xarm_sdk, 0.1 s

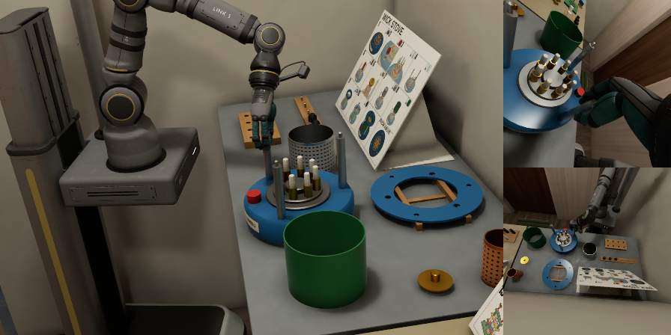R 411 -136 149, 0 0 -100, -23 -97 0, 17, tips 14 24 105, 20 53 106, 5 54 106. Base. Camera 605 -1354 734, -17 87 -46, 99 13 -10
arm.set_servo_cartesian([410.7, -136.0, 148.6, -179.8, 0.1, -13.0])
arm.set_gripper_position(178)
arm.move_thumb(13.5, 24.0, 104.5)
arm.move_index(20.1, 53.0, 106.0)
arm.move_middle(4.6, 54.0, 105.7)
base.move(0.0, 0.0, 0.0)

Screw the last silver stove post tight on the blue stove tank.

arm.set_servo_cartesian([410.5, -135.7, 149.4, -179.8, -0.1, 20.0])
arm.set_gripper_position(255)
arm.move_thumb(13.1, 21.6, 104.5)
arm.move_index(19.9, 58.4, 105.4)
arm.move_middle(4.7, 57.8, 105.7)
base.move(-0.1, 0.0, 0.0)
